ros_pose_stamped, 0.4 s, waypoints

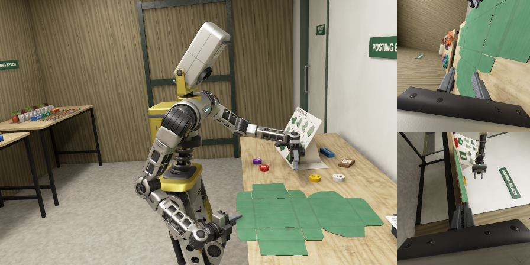R 247 -145 801, 61 79 0, 0 0 100, 3. L 487 170 916, 2 -95 -31, -4 31 -95, 39. Base. Camera 420 -1306 1476, -25 93 -25, 97 24 -8
right_pose: {position: {x: 0.2474, y: -0.1453, z: 0.8012}, orientation: {x: 0.228, y: 0.668, z: 0.670, w: 0.231}}
right_gripper: {position: 0.0026}
left_pose: {position: {x: 0.4867, y: 0.1698, z: 0.9160}, orientation: {x: 0.020, y: -0.808, z: 0.588, w: 0.004}}
left_gripper: {position: 0.0389}
base: {forward: 0.0000, left: 0.0000, turn_left: 0.000}

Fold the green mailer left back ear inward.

right_pose: {position: {x: 0.2471, y: -0.1457, z: 0.8118}, orientation: {x: 0.253, y: 0.654, z: 0.683, w: 0.205}}
right_gripper: {position: 0.0000}
left_pose: {position: {x: 0.4873, y: 0.1610, z: 0.9035}, orientation: {x: 0.023, y: -0.824, z: 0.567, w: 0.007}}
left_gripper: {position: 0.0498}
